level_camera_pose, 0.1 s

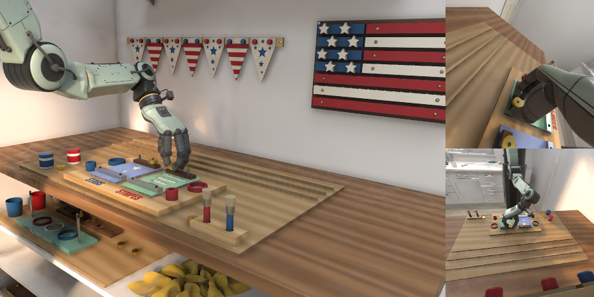R -133 314 1077, 1 100 -2, 69 -2 -73, 29, tips 19 32 149, 31 80 150, 9 80 150, -13 48 79. Base. Camera 380, 0 24 97, 100 -2 0
R467579519501600498569498427029t500500500i500500500m500500500r500500500 B500500500

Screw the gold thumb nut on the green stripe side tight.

R467579519502600500591498458029
